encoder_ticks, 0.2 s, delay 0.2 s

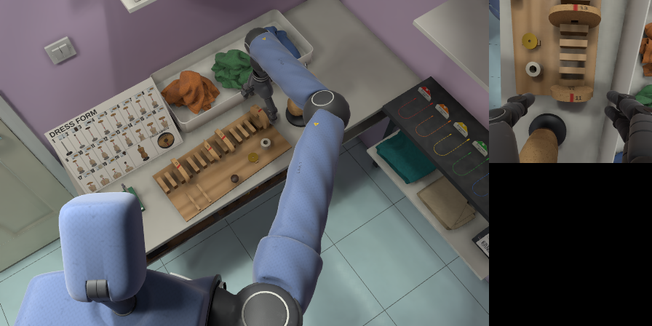R joints 81 12 -106 51 -71 7 86, 953 -85 119, -4 3 -100, 71 71 0, 128, tips 0 -76 177, 15 74 178, -15 75 178. Torso joints 913. Base. Camera -58 -271 1668, 44 12 -89, 16 -99 -5
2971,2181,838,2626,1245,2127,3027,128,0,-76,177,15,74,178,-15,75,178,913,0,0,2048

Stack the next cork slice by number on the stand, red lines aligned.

2930,2157,829,2567,1274,2125,2999,97,0,-63,177,15,54,178,-15,56,178,913,0,0,2048
